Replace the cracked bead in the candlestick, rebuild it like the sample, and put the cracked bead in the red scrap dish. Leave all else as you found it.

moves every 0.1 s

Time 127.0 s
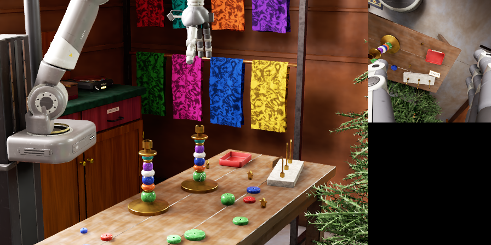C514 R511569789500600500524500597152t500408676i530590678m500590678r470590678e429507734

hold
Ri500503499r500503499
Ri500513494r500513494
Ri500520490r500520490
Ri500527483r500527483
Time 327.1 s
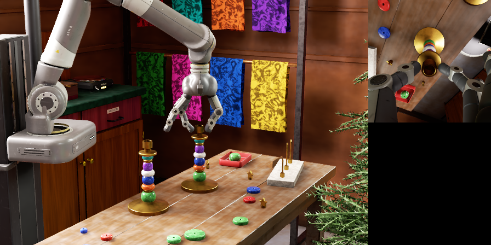C514 R512618722500600500400500506033t500471676i530607670m500527678r470606671e424505727

R500500500500473500500i500515489r500515489
R500500500500461500500i500512491r500512491
R500500500500454500500i500508493
R500500499500452500500i500504496r500504497
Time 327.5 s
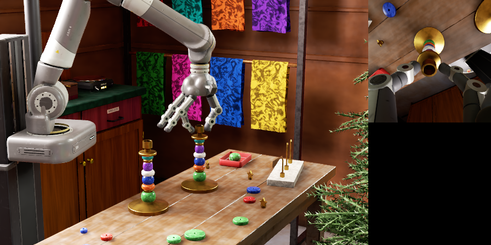C514 R512618722500600500412499453034t500470676i530622659m500528678r470622659e424505726

R500500499500452500500i500502498r500502498
R501500500500452500500
R500500500501452500500
R500500500501452500500
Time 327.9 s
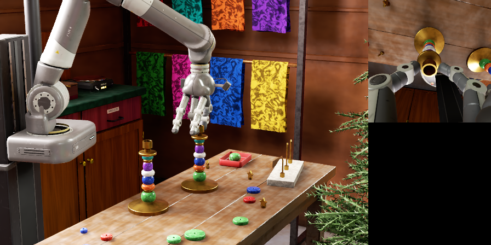C514 R513618722500600500459500409034t500470676i530624657m500528678r470624657e425505724

R500499500500452500500
R501499500500452500500
R501500500500452500500
R500500500500452500500
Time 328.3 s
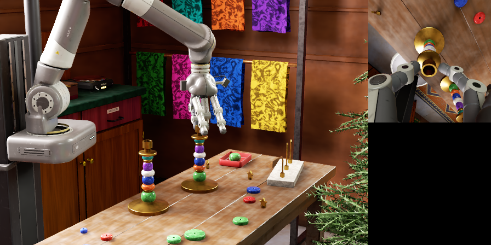C514 R513618722500600500540500408034t500470676i530624657m500528678r470624657e425505722

R500500500500452500500
R500500500500452500500
R500500500500452500500
R500500500500452500500
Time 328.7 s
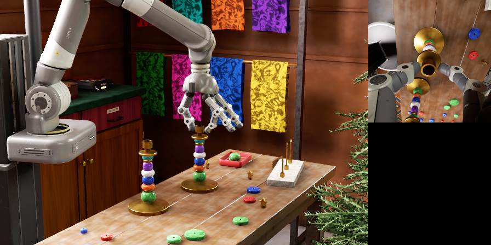C514 R513618722500600500592500460034t500470676i530624657m500528678r470624657e425505720

R500500500500452500500
R500500500500452500500
R500500500500452500500
R499500500500452500500
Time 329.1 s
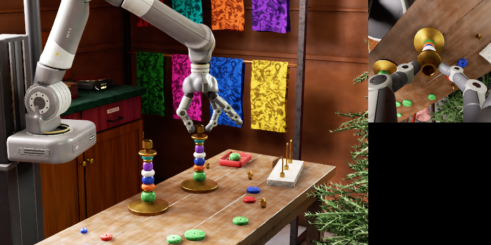C514 R513618722500600500595500533034t500470676i530624657m500528678r470624657e425505718

R499500500500452500500
R500500500500452500500
R500500500500452500500
R500500500500451500500
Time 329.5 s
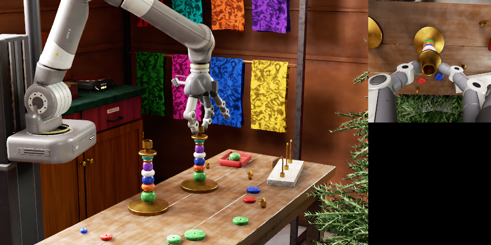C514 R513618722500600500547500588034t500470676i530624657m500528678r470624657e424505716

R499500500500451500500
R499500500500450500500
R500500500499450500500
R500500499499455500500
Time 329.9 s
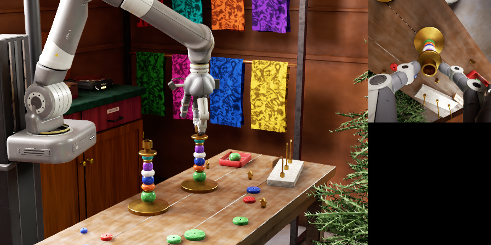C514 R513618722500600500472500596034t500470676i530624657m500528678r470624657e424505714

R500500500500461500500
R499500500500475500500
R500500499500491500500
R500499500
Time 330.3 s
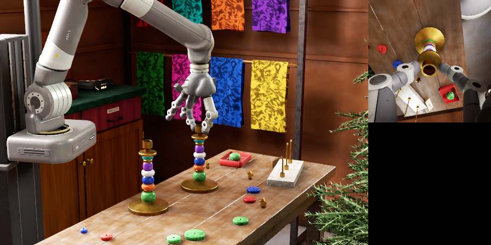C514 R513618722500600500438500578034t500470676i530624657m500528678r470624657e424506713

Rt500501500m500498500
Rt500505500m500495500
Rm500495500
Rt500505500m500495500
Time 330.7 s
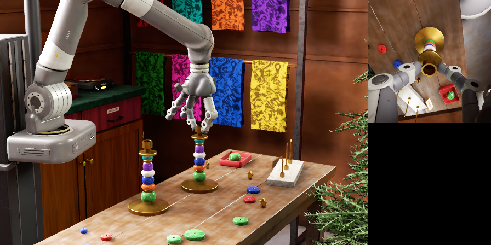C514 R513618722500600500438500579026t500474676i530624657m500523678r470624657e424506713

Rt500499500m500495500
Rt500503499i500499501m500494498r500499501
Rt500509497i500496503m500486495r500496504
Rt500515495i500493506m500479491r500493506
Ri500492506r500492506
R500500500500510500500t500515495i500492506m500479492r500492506
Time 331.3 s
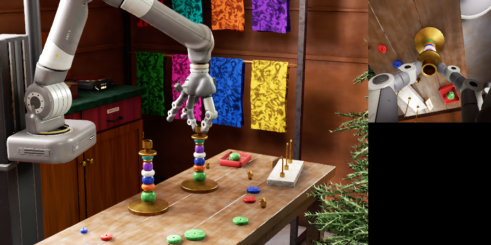C514 R513618722500600500438500579023t500475675i530619661m500521678r470619661e424506713

R500500500500525500500i500492506r500492506
R500500500500538500500i500492505r500492505
R500500500500546500500i500492505r500492505
R500500500500549500500t500514495i500492505r500492505
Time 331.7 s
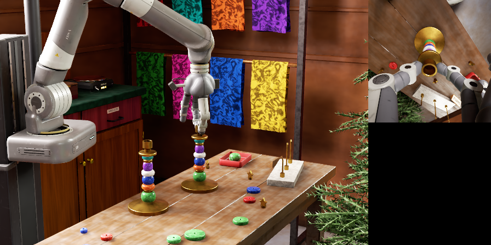C514 R513618722500600500487500599022t500475675i530608669m500521678r470608669e424505714

R501500500500550500500i500493504r500492505
R501500500500550500500i500493504r500492505
R500500500500550500500i500493504r500493504
R500500500500550500500
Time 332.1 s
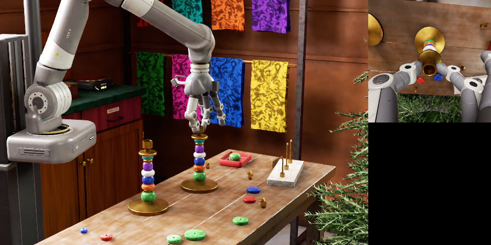C514 R513618722500600500560500580022t500475675i530600674m500521678r470599675e425505717

R501500500500550500500i500495503
R501500500500550500500
R500500500500551500500
R500500499500551500500
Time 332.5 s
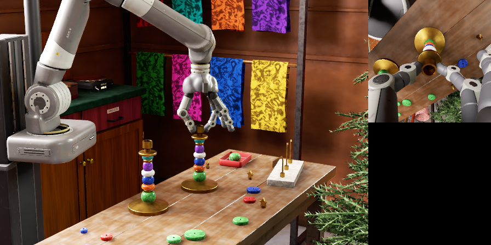C514 R513618722500600500599501515022t500475675i530595676m500521678r470597676e425505719

R500500499500550499500
R500500500500550499500
R500500499500550500500
R500500499501550500500
